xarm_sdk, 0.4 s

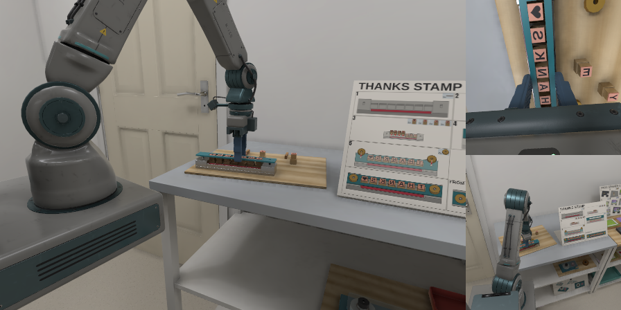R 474 -96 54, 0 1 -100, 94 34 0, 33. Base. Camera -148 -553 276, 76 59 -27, 61 -79 0
arm.set_servo_cartesian([473.6, -95.6, 53.5, 179.9, -0.7, 109.8])
arm.set_gripper_position(255)
base.move(0.0, 0.0, 0.0)

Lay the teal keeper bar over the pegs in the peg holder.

arm.set_servo_cartesian([473.7, -95.6, 50.2, 179.9, -0.6, 109.8])
arm.set_gripper_position(206)
